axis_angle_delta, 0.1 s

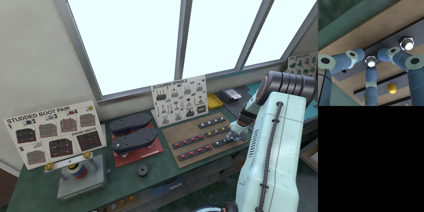R 342 -429 32, 0 0 -100, 87 49 0, 23, tips 0 -20 147, 17 10 146, -17 10 146. Base. Camera 47 181 767, 69 -26 -68, -35 -94 0

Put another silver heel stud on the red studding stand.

position: 0.0 0.0 0.0; gripper: 1.5; thumb: 0.0 0.4 -0.1; index: -0.4 -0.2 0.0; middle: 0.3 -0.2 0.0
base: 0.0 0.0 0.0
